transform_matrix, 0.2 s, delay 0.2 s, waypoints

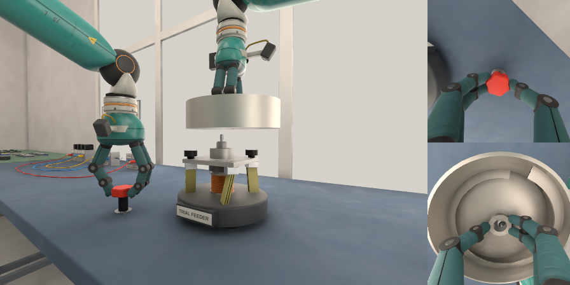R 569 12 187, 0 -1 -100, -96 28 -1, 29, tips 0 -23 144, 12 24 146, -12 24 146. L 545 229 48, 1 -1 -100, -11 99 -1, 31, tips 0 25 145, 12 -23 146, -12 -24 146. Base. Camera 188 10 146, 99 10 -2, 10 -99 0
right matrix: -0.277 -0.961 0.002 0.569 -0.961 0.276 -0.011 0.012 0.010 -0.005 -1.000 0.187; gripper: 0.029; thumb: 0.000 -0.023 0.144; index: 0.012 0.024 0.146; middle: -0.012 0.024 0.146
left matrix: -0.994 -0.106 0.005 0.545 -0.106 0.994 -0.006 0.229 -0.004 -0.007 -1.000 0.048; gripper: 0.031; thumb: 0.000 0.025 0.145; index: 0.012 -0.023 0.146; middle: -0.012 -0.024 0.146
base: 0.000 0.000 0.000

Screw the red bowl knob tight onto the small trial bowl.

right matrix: -0.277 -0.961 0.007 0.569 -0.961 0.277 -0.008 0.032 0.006 -0.009 -1.000 0.187; gripper: 0.015; thumb: 0.000 0.004 0.132; index: 0.012 0.001 0.137; middle: -0.012 0.001 0.138
left matrix: -0.995 -0.096 0.006 0.544 -0.096 0.995 -0.005 0.228 -0.005 -0.006 -1.000 0.048; gripper: 0.016; thumb: 0.000 0.002 0.136; index: 0.012 -0.006 0.140; middle: -0.012 -0.006 0.140
base: -0.001 0.000 0.000
